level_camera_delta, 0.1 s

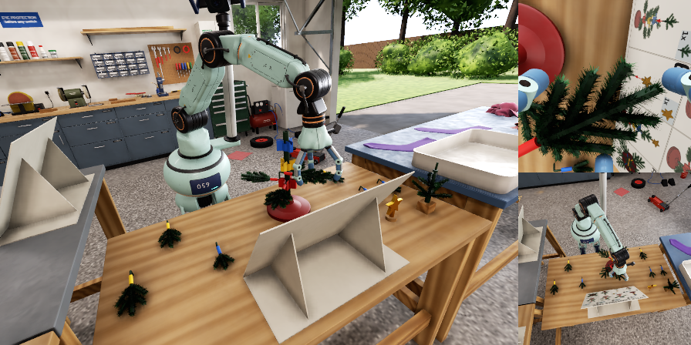R 143 318 626, 6 100 0, 3 0 -100, 102, tips 0 -58 147, 52 29 147, -51 29 147. Base. Camera 537, -4 43 90, 100 8 0

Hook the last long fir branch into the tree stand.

R550509536498491499485t500507500i489494500m511494500 B500500500
